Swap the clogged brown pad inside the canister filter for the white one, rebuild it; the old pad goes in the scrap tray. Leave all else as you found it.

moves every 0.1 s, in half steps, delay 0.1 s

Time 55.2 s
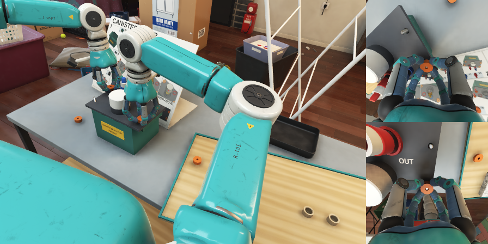C538 R476607382500600500549500413021t500483622i517500623m500517622r483500623e533565338 L446606422514599491401515506021t500516621i517500622m500482623r483500621e377543389

R498496498500478500500 Lt500496499m499510495r508500497
Lt500497499i494500497m499508496r506500498
Li493500497m499509496r507500498
Lm499508496r506500497
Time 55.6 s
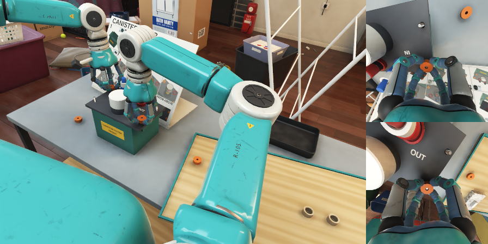C538 R476607382500600500564500424021t500483622i517500623m500517622r483500623e533566338 L446606422514599491402513488021t500516622i518500623m500482623r483500622e378543389

Lm499509496
R498496498500506500500t500504498i494500497m500494497r506500497 L498496498500504498500t500499499i497500498m500504498r503500498
R498496498500518500500t500501500i499500500m500499500r501500500 L498496498502516498500t500501500i499500500m500501500r500500501
R500496498500544500500t500498500i501500500m500501500r499500500 L498496498506544496500t500501500i501500500m500499500r499500500
R500496498500580500500t500497500i502500500m500502500r497500500 L498494500510578493500t500503500i503500500m500498500r497500500
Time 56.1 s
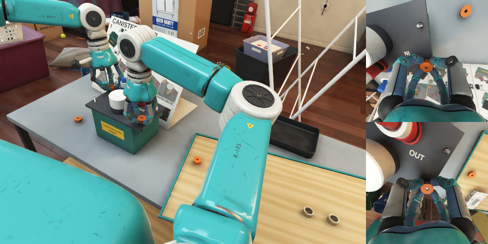C538 R476607382500600500556500417023t500482622i519500623m500518623r482500623e533566338 L446606422514599491401514498023t500517622i519500623m500481623r482500622e377544389

R500496498500602500500t500497500i503500500m500503500r497500500e500492500 L498492500513600489500t500503500i503500500m500497499r497500500
R498498498500610500500t500498500m500503500 L498492498515610489500i503500500
R498496498500612500500t500498500i503500500m500503500r497500500 L498494498517610489500t500502501m500498500
R500496498500612500500t500498500i503500500m500503500r497500500 L498496498517610489500t500502501i502500500r498500501
